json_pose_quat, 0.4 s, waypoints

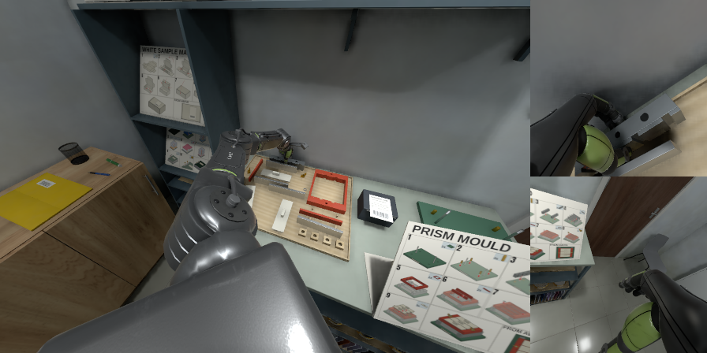R 330 -378 1211, 0 0 -100, 100 1 0, 96, tips 15 -12 123, 21 106 124, 4 106 125, -13 107 122, -28 104 102. L 470 715 841, 0 0 -100, -69 -72 0, 25, tips 15 -26 124, 24 -67 125, 7 -67 125, -10 -41 57, -22 -41 51. Base. Head 66 43. Camera 55 76 1430, 30 67 -68, 91 -41 0
{"right": {"position": [0.330, -0.378, 1.211], "rotation": [0.001, 0.704, 0.710, 0.001], "gripper": 0.096, "thumb": [0.015, -0.012, 0.123], "index": [0.021, 0.106, 0.124], "middle": [0.004, 0.106, 0.125], "ring": [-0.013, 0.107, 0.122], "little": [-0.028, 0.104, 0.102]}, "left": {"position": [0.470, 0.715, 0.841], "rotation": [0.001, -0.928, 0.372, 0.001], "gripper": 0.025, "thumb": [0.015, -0.026, 0.124], "index": [0.024, -0.067, 0.125], "middle": [0.007, -0.067, 0.125], "ring": [-0.010, -0.041, 0.057], "little": [-0.022, -0.041, 0.051]}, "base": [0.000, 0.000, 0.000], "head": [1.150, 0.752]}

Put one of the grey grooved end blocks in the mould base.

{"right": {"position": [0.331, -0.378, 1.211]}, "left": {"position": [0.471, 0.717, 0.846], "rotation": [0.001, -0.928, 0.372, 0.000], "gripper": 0.011, "thumb": [0.021, -0.069, 0.103], "index": [0.021, -0.044, 0.117], "middle": [0.005, -0.046, 0.116], "ring": [-0.011, -0.042, 0.056], "little": [-0.021, -0.041, 0.051]}}
